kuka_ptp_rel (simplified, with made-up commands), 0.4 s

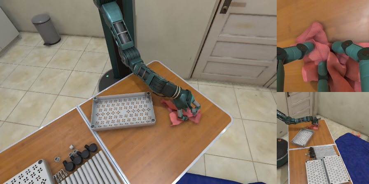R joints -38 44 62 51 -61 119, 517 486 715, 11 44 -89, 2 -90 -44, 38, tips 0 -27 153, 24 14 153, -23 14 152. Torso joints 439. Camera 904 305 1394, -58 -11 -81, -14 99 -3

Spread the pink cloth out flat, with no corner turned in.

PTP_REL {A1 -0.01, A2 -0.02, A3 0.07, A4 -0.03, A5 -0.02, A6 0.04}
GRIP(27.3)
SET_thumb({thumb_x 0.0, thumb_y 5.9, thumb_z 0.1})
SET_index({index_x -3.9, index_y -3.4, index_z 0.0})
SET_middle({middle_x 4.2, middle_y -2.5, middle_z -0.1})
